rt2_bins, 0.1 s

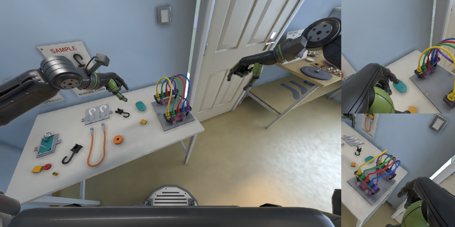R 501 -279 1112, -10 19 -98, 78 63 5, 39, tips 15 9 124, 15 84 125, 6 43 74, -10 40 66, -21 39 59. L 490 199 1066, 9 -42 -90, -99 -16 -3, 40, tips 15 -9 125, 15 -85 125, 6 -44 74, -10 -40 66, -21 -39 59. Base. Head 0 50. Camera 100 0 1393, 64 0 -77, 0 -100 0

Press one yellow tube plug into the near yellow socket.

0 127 124 131 131 133 125 150 128 128 128 128 128 128 128 128 128 128 128 128 128 128 128 126 145 135 126 128 125 148 128 128 128 128 128 128 128 128 128 128 128 128 128 128 128 128 128 128 128 128
